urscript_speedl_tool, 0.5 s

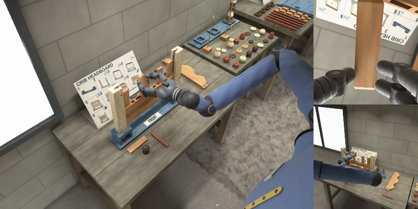R -52 829 918, -77 13 62, -59 23 -78, 29, tips 0 -26 176, 15 25 177, -15 25 177. Base. Camera 1889, 1 74 68, 100 -1 0

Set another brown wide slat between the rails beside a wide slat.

speedl(in_tool([-0.001, 0.042, 0.020, 0.15, -0.17, 0.40]), a=5)
rq_move(232)
set_thumb([0.000, 0.000, 0.000])
set_index([0.000, 0.000, 0.000])
set_middle([0.000, 0.000, 0.000])
set_base([0.000, 0.000, -0.002])
